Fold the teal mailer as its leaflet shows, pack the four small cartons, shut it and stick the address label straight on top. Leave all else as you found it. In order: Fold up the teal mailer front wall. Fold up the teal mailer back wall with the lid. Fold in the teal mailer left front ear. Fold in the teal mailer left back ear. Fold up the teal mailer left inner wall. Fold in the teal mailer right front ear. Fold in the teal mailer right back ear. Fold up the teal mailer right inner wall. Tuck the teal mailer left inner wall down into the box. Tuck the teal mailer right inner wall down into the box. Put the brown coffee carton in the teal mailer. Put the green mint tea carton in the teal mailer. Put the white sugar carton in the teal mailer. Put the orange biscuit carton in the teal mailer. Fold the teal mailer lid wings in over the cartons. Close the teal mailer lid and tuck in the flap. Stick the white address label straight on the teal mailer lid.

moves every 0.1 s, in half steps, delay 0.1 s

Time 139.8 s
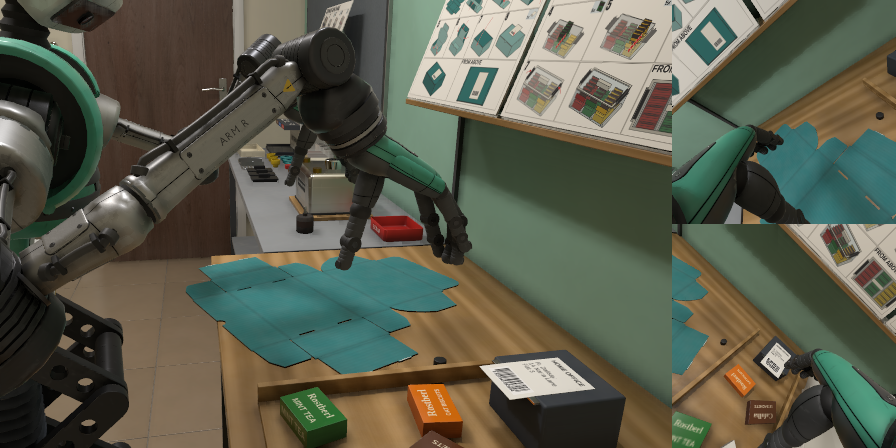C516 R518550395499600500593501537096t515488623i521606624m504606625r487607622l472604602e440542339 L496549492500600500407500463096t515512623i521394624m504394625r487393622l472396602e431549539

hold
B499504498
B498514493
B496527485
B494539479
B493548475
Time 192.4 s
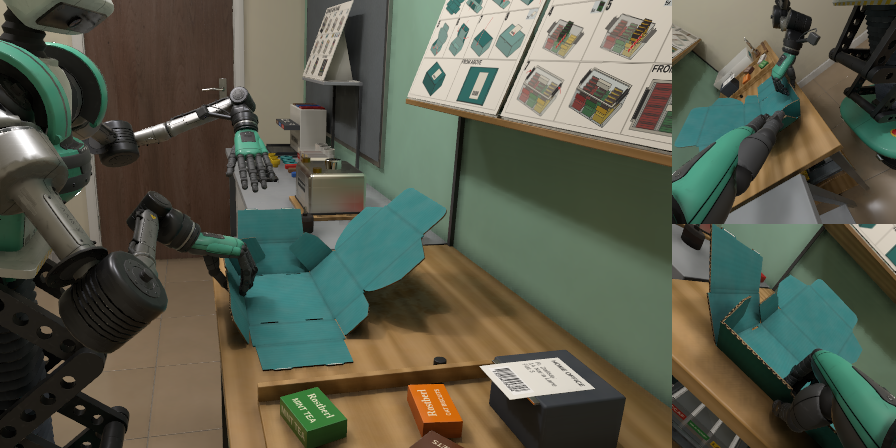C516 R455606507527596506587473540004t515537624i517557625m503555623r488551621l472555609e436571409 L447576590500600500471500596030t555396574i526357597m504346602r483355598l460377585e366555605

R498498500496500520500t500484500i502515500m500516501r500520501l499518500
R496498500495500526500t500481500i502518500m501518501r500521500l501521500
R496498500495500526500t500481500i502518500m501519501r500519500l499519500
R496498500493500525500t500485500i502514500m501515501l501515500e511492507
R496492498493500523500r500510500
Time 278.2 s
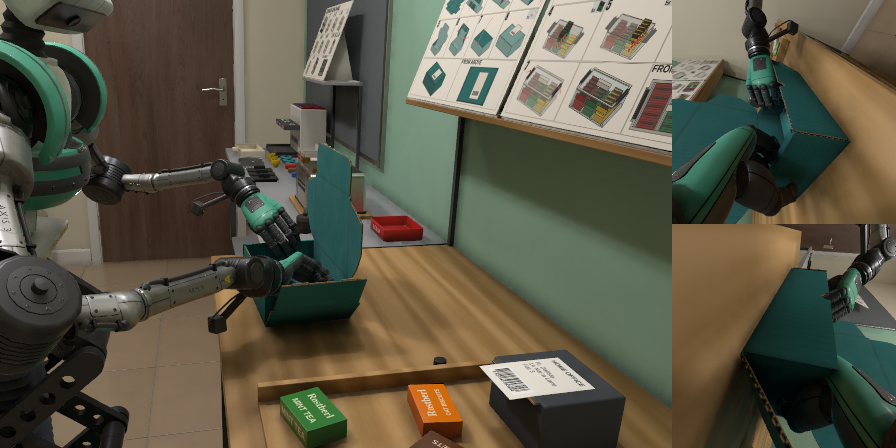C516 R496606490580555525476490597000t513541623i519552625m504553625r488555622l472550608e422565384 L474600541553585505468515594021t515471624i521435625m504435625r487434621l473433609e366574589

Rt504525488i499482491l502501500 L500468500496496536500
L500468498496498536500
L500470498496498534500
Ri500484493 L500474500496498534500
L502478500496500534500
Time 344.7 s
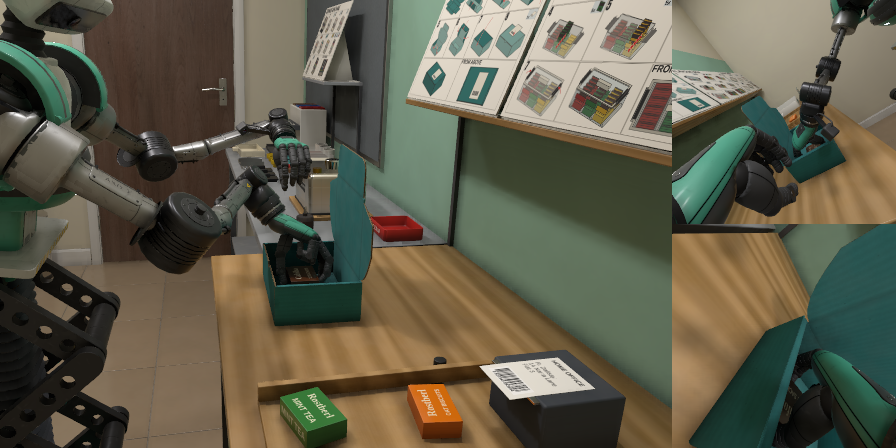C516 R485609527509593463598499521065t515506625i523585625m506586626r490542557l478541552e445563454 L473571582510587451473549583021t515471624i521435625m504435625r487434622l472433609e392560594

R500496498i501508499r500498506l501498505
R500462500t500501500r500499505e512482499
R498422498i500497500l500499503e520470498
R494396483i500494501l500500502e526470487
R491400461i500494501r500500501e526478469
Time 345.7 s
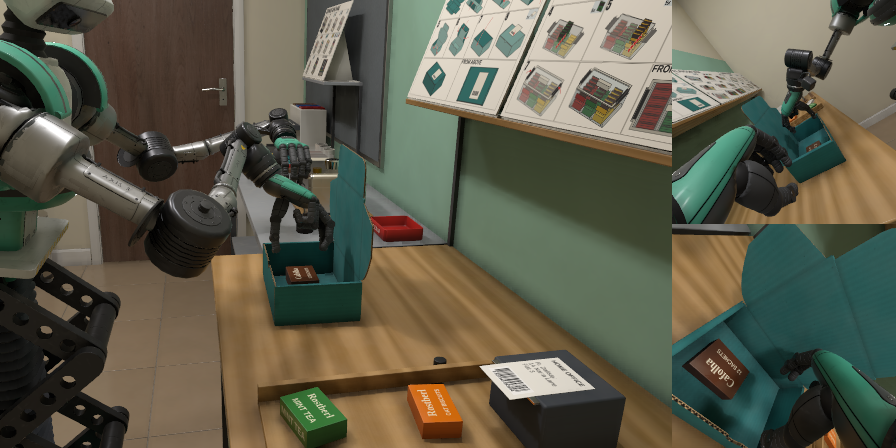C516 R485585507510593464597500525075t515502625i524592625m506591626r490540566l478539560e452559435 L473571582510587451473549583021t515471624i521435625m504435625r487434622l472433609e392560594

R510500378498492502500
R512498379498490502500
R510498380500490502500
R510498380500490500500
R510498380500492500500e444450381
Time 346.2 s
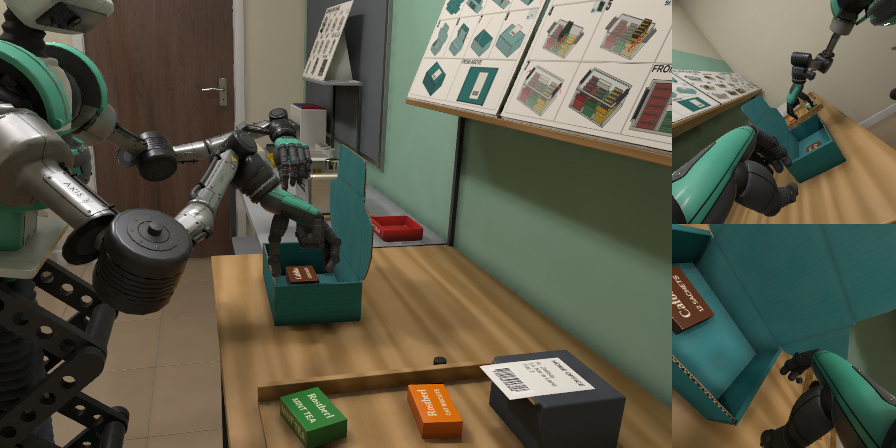C516 R488585479512593464595500532075t515502625i524592625m506591626r490540566l478539560e445556402 L473571582510587451473549583021t515471624i521435625m504435625r487434622l472433609e392560594

R512498381500492500500
R512496381500492502500
R510498380500490502500
R510498380500490500500
R510498380500490500500
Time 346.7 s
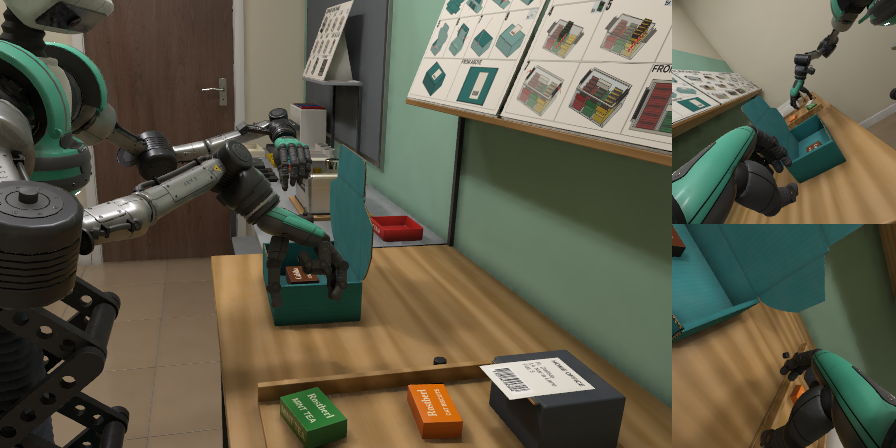C516 R492585446515593466591500541075t515502625i524592625m506591626r490540566l478539560e428540374 L473571582510587451473549583021t515471624i521435625m504435625r487434622l472433609e392560594

R512498379500492500500
R512506381500492500500
R511522389500492500500
R510556413500494500500
R509582441
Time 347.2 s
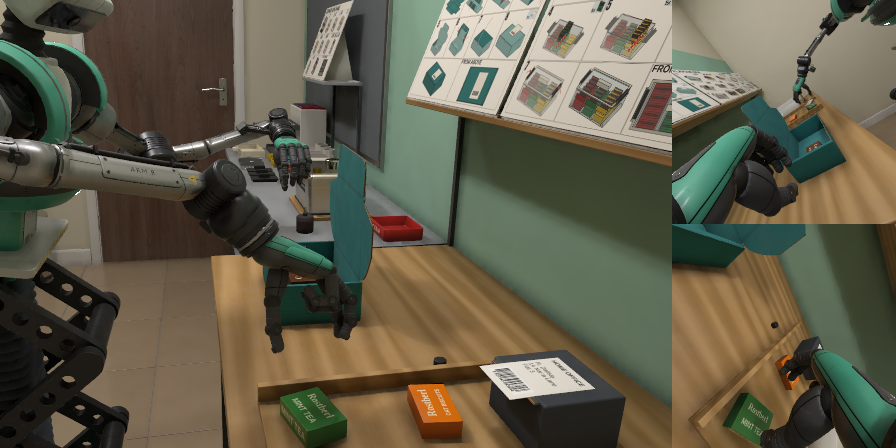C516 R495587416518593467588501548075t515502625i524592625m506591626r490540566l478539560e408514362 L473571582510587451473549583021t515471624i521435625m504435625r487434622l472433609e392560594

R504564470
R501526490
hold
hold
hold
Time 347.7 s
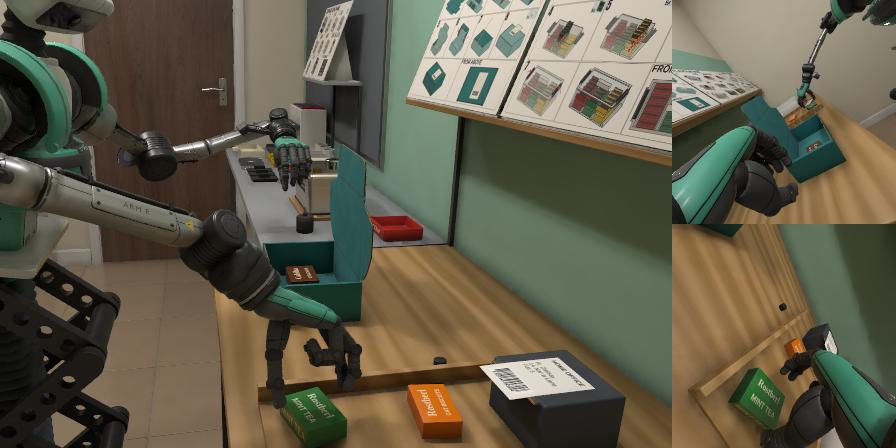C516 R496598408518593467587501549075t515502625i524592625m506591626r490540566l478539560e408514362 L473571582510587451473549583021t515471624i521435625m504435625r487434622l472433609e392560594

hold
R502498500
hold
hold
hold
R500526500500498500500t500504500i500495500m500495500
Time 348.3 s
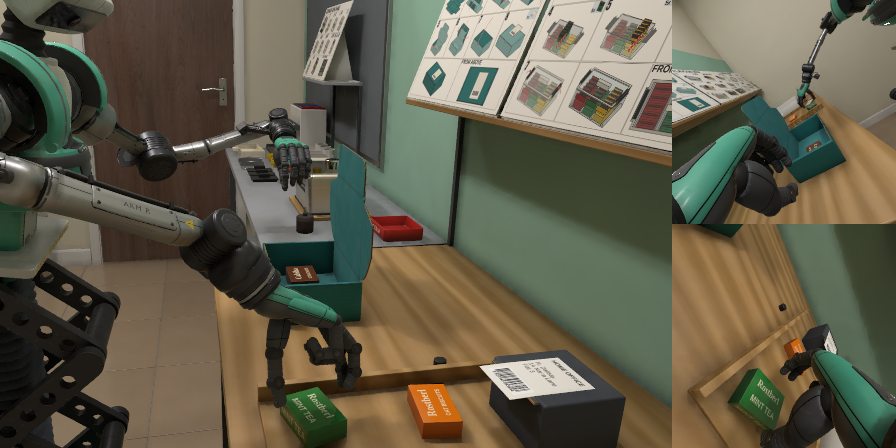C516 R496598408518593467587501549075t515502625i524592625m506591626r490540566l478539560e408514362 L473571582510587451473549583021t515471624i521435625m504435625r487434622l472433609e392560594

R498550500
R498554500t500504500i500495500m500495500
R500536500t500504500i500495500m500495500
R498518500t500504500i500495500m500495500
Rt500504500i500495500m500495500
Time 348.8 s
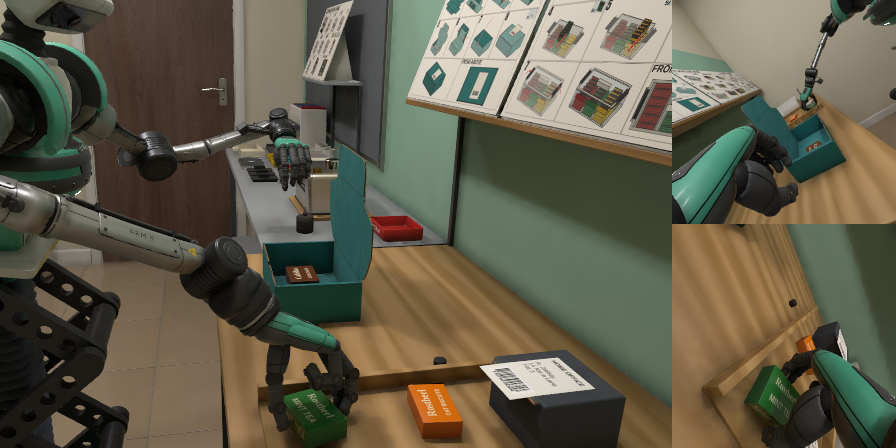C516 R496607408518593467587501550065t515506625i524586625m506586626r490540566l478539560e411519363 L473571582510587452473549583021t515471624i521435625m504435625r487434622l472433609e392560594

Rt500504500i500495500m500495500
Rt500504500m500495500
Rt500504500m500495500
Rt500504500i500495500m500499500
Rt500499500
hold
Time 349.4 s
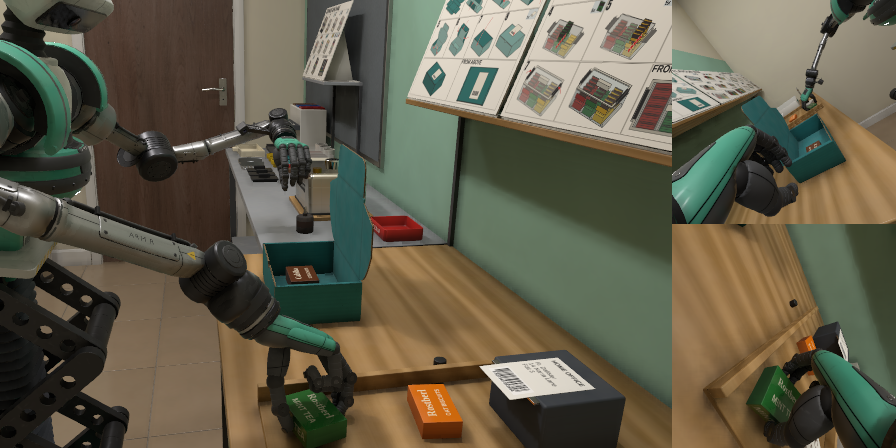C516 R496607408519593468587500550056t515511625i524584625m506579626r490540566l478539560e411519363 L473571582510587451473549583021t515471624i521435625m504435625r487434622l472433609e392560594

Rt500507500i500496500m500494499l500500499
R498500498t501517498i500492500m500490498r500500497l501500497
R498482498t501525496i499488499m500487496
R498456500t501522496
R499420508t501524496i499490499m500483496r500500497l501501497
R497400522t501524495
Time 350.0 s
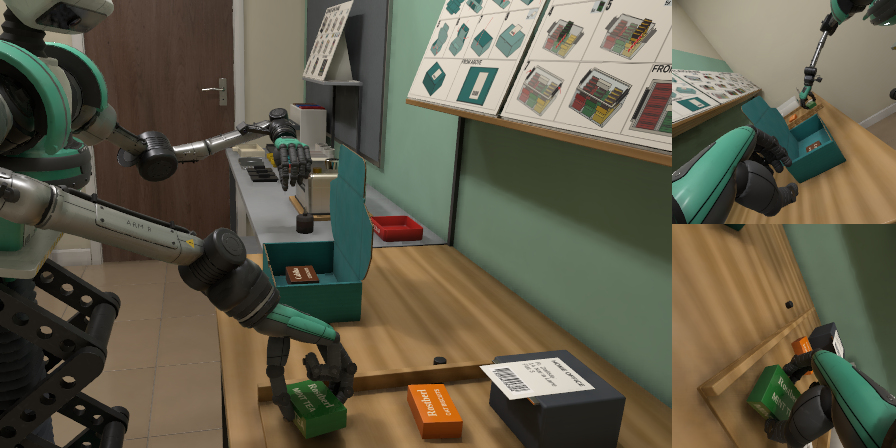C516 R496602408518593467587501550049t516515624i523579625m506578625r490540563l479539557e410517362 L473571582510587452473549583021t515471624i521435625m504435625r487434622l472433609e392560594

R496406550500504500500r500500497
R493430578500508500500t500524495i500492499r500500497l500500498
R492464600500510502500
R491488610500510502500r499501497l500500498
R490500616500512500500e582608542
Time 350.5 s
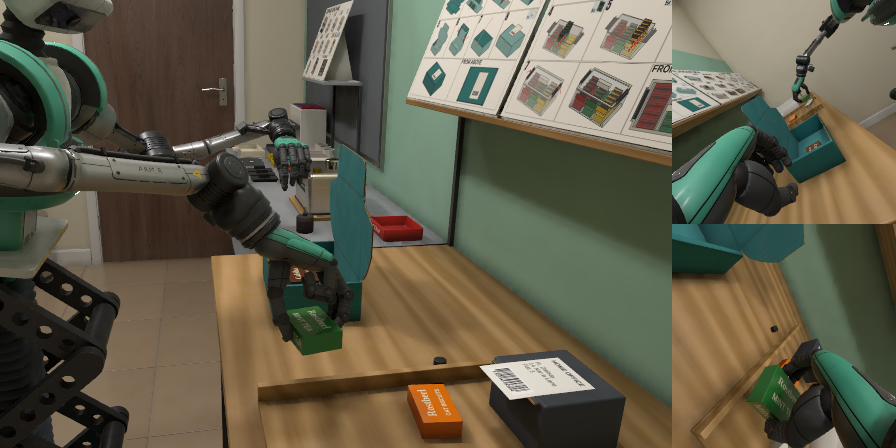C516 R494584425516593466589501545049t516514624i524579625m507578626r491540559l479540553e412519363 L473571582510587452473549583021t515471624i521435625m504435625r487434622l472433609e392560594

R490500618500512498500e585608560
R490500618500512500500r500501499l500501499e587602579
R488504615500512500500e581594594
R490502616498512500500e576578606
R490502618498512500500r500501499l500501499e569566615
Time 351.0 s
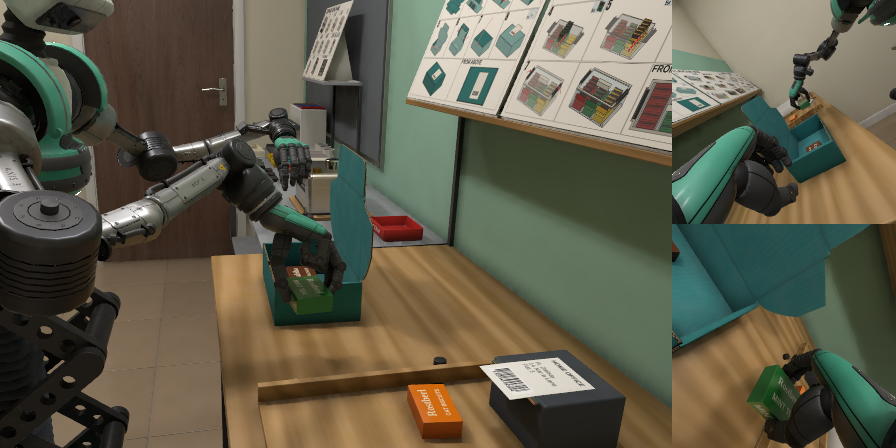C516 R492585455513593465594500535049t515514624i524579625m507578626r490541557l479541552e433545379 L473571582510587452473549583021t515471624i521435625m504435625r487434622l472433609e392560594

R488502617500510500500e563550618
R488504617500510500500
R490502616500512498500
R494504616500512498500
R505510613500508500500
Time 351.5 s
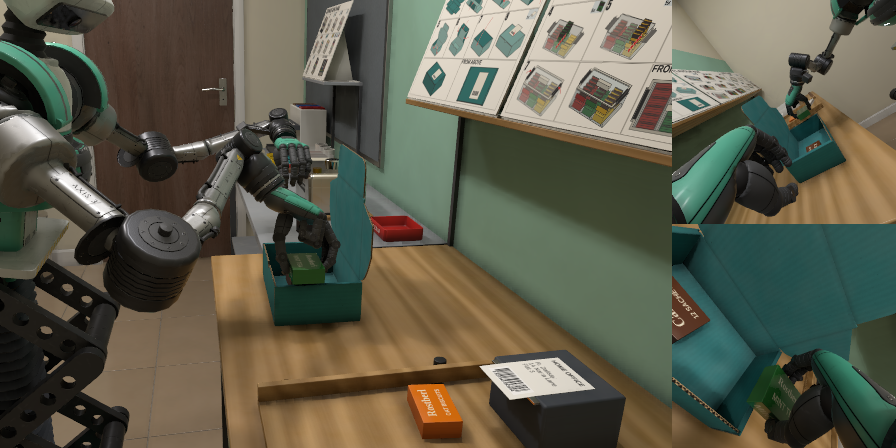C516 R489585485509593463597500525049t515514624i524579625m507578626r490542556l478542551e448558410 L473571582510587452473549583021t515471624i521435625m504435625r487434622l472433609e392560594

R514516604500506500500
R512512566
hold
hold
hold
